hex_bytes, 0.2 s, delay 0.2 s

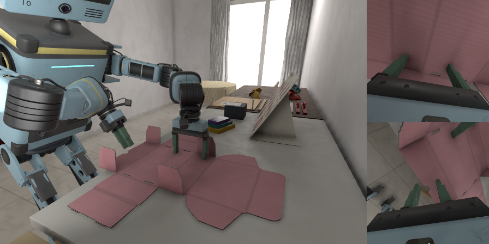R -208 301 700, 50 85 -17, 58 -47 -67, 40. L 21 316 658, 0 100 0, -89 0 46, 99. Base. Camera 331, 0 30 96, 100 0 0

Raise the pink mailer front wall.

81087F8808468187E0A2E800800800800800800178800800800
